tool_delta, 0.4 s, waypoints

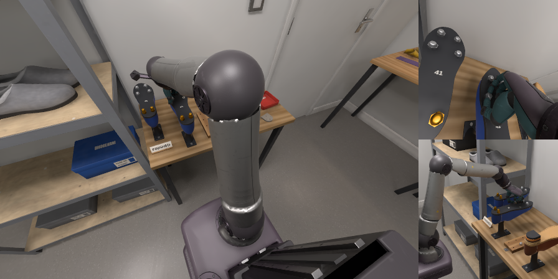R -167 460 579, -1 100 -1, 5 1 100, 5, tips 19 33 106, 19 61 108, 7 45 63, -10 42 57, -22 41 52. Base. Camera 627, 0 79 61, 100 0 0

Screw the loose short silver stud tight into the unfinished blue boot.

R501497500498499579497t499500500i500499500m500500500r500500500l500500500 B500500500
